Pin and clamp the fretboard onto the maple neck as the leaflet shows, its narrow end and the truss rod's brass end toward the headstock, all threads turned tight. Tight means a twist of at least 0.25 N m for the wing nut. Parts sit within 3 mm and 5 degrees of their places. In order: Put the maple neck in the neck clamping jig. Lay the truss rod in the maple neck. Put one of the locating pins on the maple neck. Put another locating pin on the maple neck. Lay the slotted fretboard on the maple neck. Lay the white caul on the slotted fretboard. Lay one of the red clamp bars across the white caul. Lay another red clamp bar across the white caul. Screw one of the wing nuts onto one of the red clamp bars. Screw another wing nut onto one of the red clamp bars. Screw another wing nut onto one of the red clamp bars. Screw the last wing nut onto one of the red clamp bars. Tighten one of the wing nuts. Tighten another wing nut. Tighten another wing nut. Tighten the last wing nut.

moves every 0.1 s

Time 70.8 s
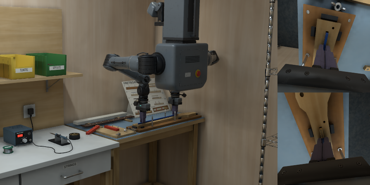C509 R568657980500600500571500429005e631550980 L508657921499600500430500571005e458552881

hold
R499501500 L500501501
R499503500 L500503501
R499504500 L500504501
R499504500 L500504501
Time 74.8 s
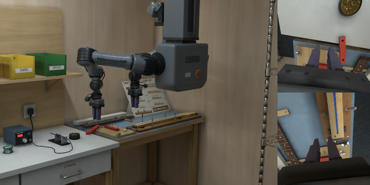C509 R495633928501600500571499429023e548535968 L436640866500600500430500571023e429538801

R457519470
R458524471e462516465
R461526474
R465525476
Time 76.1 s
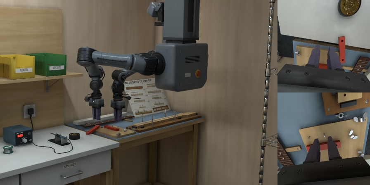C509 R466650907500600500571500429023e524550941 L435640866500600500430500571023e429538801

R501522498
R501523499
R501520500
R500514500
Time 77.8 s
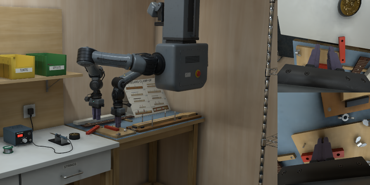C509 R467663907500600500571500429004e523557939 L435640866500600500430500571023e429538801

R505469503
R511463508
R524465518
R536471525 L501500501
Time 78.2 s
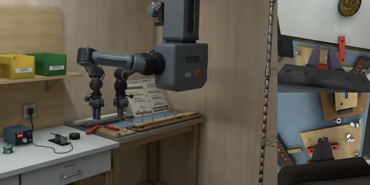C509 R472646911500600500571500429004e528547949 L435640866500600500430500571023e429538801

R541474528 L504502509
R542474529e535476535 L508504519
R543477531e538467531 L514506531
R545482531e541473529 L518508540
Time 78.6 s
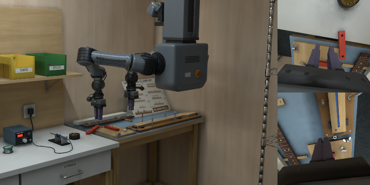C509 R490635924499600500571500429004e544536965 L439642874500600500430500571023e428538810

R547489532e545484529 L520509547
R547494532e548491527 L522510551
R547497532e551495525 L523510552
R547499532e553497522 L523509550
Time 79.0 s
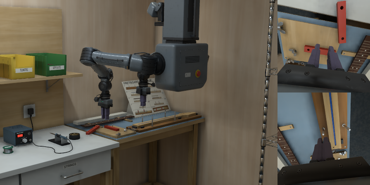C509 R511631939500600500571500429004e565531978 L448646896500600500430500571023e430540835

R546500532e554499518 L521508547
R547501532e556500514 L518508542
R547500532e559502510 L514506532
R546500532 L509504520
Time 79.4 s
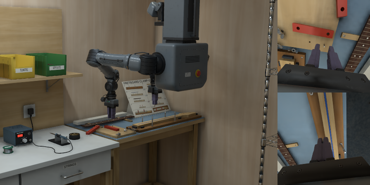C509 R532631953500600500571500429004e591531984 L456649915500600500430500571023e436543854

R546503532 L504502509
R546506532
R545510531
R545515531 L500500500
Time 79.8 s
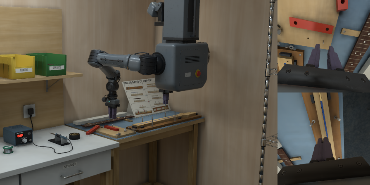C509 R552634968500600499571500429004e618536984 L457650917500600500430500571023e437544856

R544519530
R542522529
R539522527
R535520524
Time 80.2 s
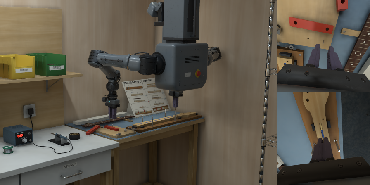C509 R569642979500600499571499429004e637545977 L457650917500600500430500571023e437544856

R526514518
R516509512
R508505506
hold
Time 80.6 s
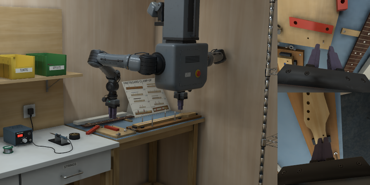C509 R579648987500600500571500429004e644547974 L457650917500600500430500571023e437544856

hold
hold
L500508499
L500516499
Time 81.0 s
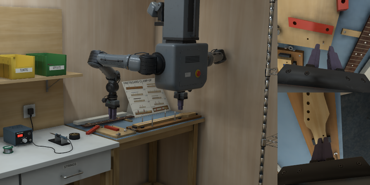C509 R579648987500600500571500429004e644547974 L457652917500600500430500571023e438545856

L500522499
L500523499
L500520499
L500515500500500500500
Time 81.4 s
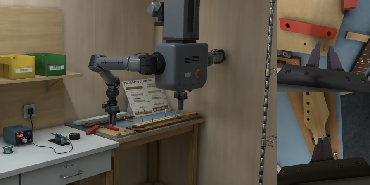C509 R579648987500600500571500429004e644547974 L457661917500600500430500571023e438551857

hold
L500502500
L500500500500500500476
hold
hold
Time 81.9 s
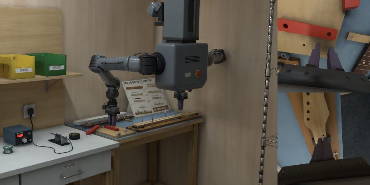C509 R579648987500600500571500429004e644547974 L457663917500600500430500571017e439553858

hold
hold
hold
hold
hold
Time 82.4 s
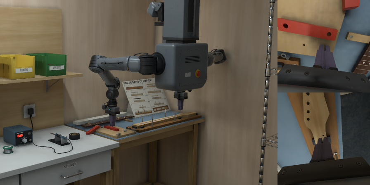C509 R579648987500600500571500429004e644547974 L457663917500600500430500571004e439553858

L500491500
L501482500e498486499
L505473500e498480498
Re502502500 L513470499
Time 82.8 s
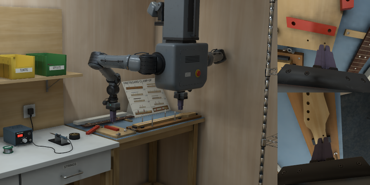C509 R579648987500600500571500429004e643547974 L458653917500600500429500571004e438547857

L529478497
L545490493
L553495494
L552497494e512499519
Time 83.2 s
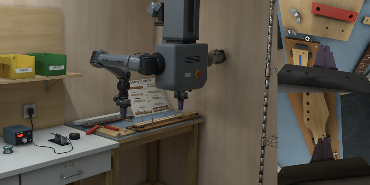C509 R579648987500600500571500429004e644548974 L478649915500600500430500571004e440545860

Re501500500 L547497494
L541498495
L531499496
L520498498
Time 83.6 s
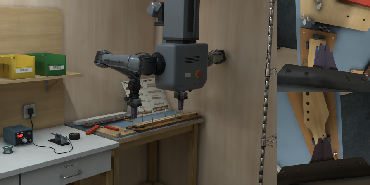C509 R579648987500600500571500429004e644548974 L494648913500600500430500571004e445546868

L509499499
L503500500
L500500500
hold
R500501500 L500501500
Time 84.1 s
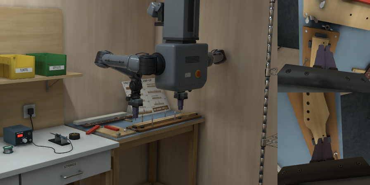C509 R579648987500600500571500429004e644548974 L496648913500600500430500571004e446546869

R500505500 L500506500
R500510500 L500510500
R500512500 L500511500
R500511501 L500511500
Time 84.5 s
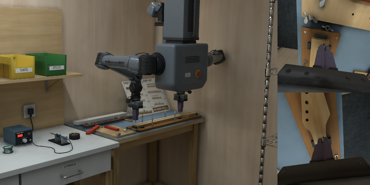C509 R579652987500600500571500429004e642549975 L496652913500600500430500571004e447549869

L500507499
R500502500
hold
hold
L500500501
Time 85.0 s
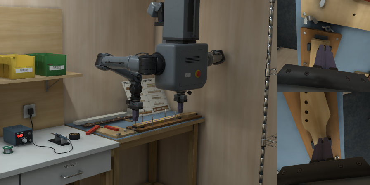C509 R579653987500600500571500429004e642549975 L496653912500600500430500571004e447550869

R500502500 L500502501
R500504500 L500504501
R500504499 L500505500
R500504500e502505499 L500504500e501502500
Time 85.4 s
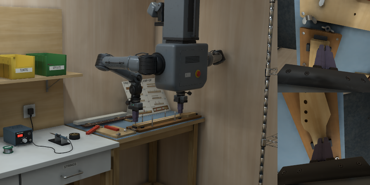C509 R579654987500600500571500429004e641549975 L496654913500600500430500571004e447551870

R501505500 L500505500e501502501
R501505500e501504499 L500506500e502502501
R500504500 L500505500
R500505500 L500505500
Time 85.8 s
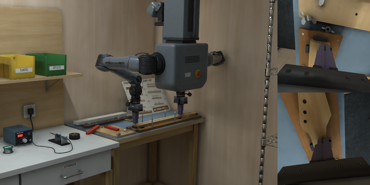C509 R579657987500600500571500429004e641551975 L496657913500600500430500571004e447552870

hold
R500501500
hold
hold
R500500500500500500512 L500500500500500500512
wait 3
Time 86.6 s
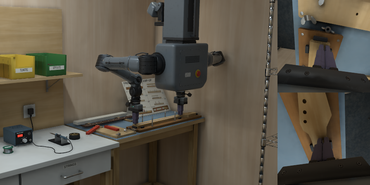C509 R579657987500600500571500429013e641551975 L496657913500600500430500571011e447552870

hold
hold
R500494500 L500495500
R500484500 L500486500
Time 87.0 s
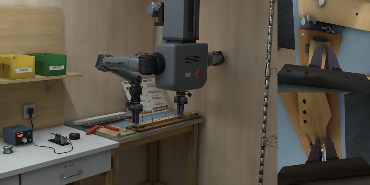C509 R579656987500600500571500429016e642551975 L496656913500600500430500571016e447551870

R493475500500500500540 L494479502500500500540
R481468501500500500540 L483476503500500500540
R465469502500500500540 L469481507500500500540
R452475503500500500540 L456493509500500500540
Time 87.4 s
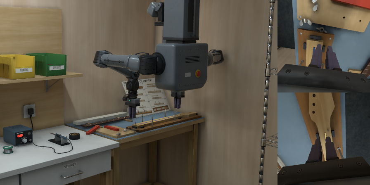C509 R570644987500600500571500429016e638548977 L488647914500600500430500571019e444545866

R445482504500500500540 L448502510500500500540e488494483
R441488504500500500532 L445505511500500500536
R440492504e440490515 L446504512
R440496503e439491510 L446505511
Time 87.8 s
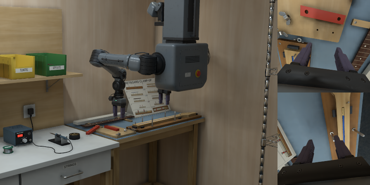C509 R545638988500600500571500429056e613544985 L465648919501600500430500571070e439544859

R440499503e439488505 L446505511
R440500504e439489500 L446505511
R440501505 L446504511
R441505504 L447504511
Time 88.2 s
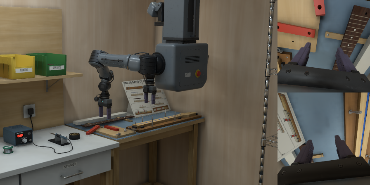C509 R521637990500600500571500429060e586540985 L443650923501600500430501571069e439545858

R442511503 L448504510
R443517503 L453504510
R447523503 L463504508
R453526503 L474502506
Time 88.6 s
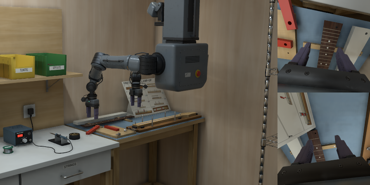C509 R493645991500600500571500429060e559547977 L420652927501600500430501571069e443550864

R462523503 L485501503
R474517502 L494500501
R485510502 L499500501
hold
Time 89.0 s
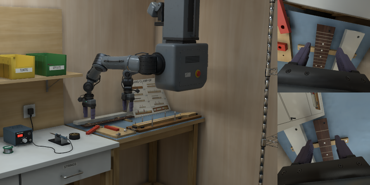C509 R480652991500600500571500429060e544555966 L416652928501600500430500571069e444551866

R499501501
hold
hold
R501508500 L500508499
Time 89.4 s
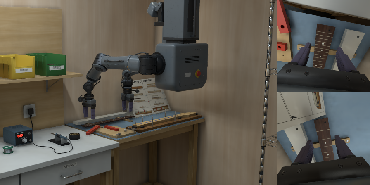C509 R480652991500600500571500429060e544555966 L416652928500600500430500571069e444551866

R501516500 L500516499
R500522498 L501522498
R500523499 L500523498
R500520499 L500521499
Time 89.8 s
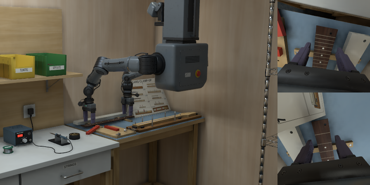C509 R480661991500600500571500429060e542561963 L416661927501600500430500571069e445557867

R500515500 L501515500
R500508501 L500507500
L499502500
hold
